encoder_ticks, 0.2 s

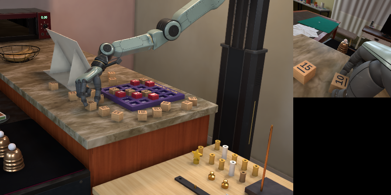R joints 11 50 31 42 -45 -32, 880 -21 30, 13 36 -93, 98 9 17, 19, tips 20 30 149, 20 84 150, 8 52 89, -13 49 80. Torso joints 776. Base. Camera 1623 1278 585, -59 -73 -33, -78 62 4
2179,2616,2399,2523,1535,1680,19,20,30,149,20,84,150,8,52,89,-13,49,80,776,0,0,2048

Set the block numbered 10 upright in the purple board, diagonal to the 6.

2179,2609,2425,2511,1522,1696,3,20,37,148,20,78,149,8,52,85,-13,49,76,776,0,0,2048
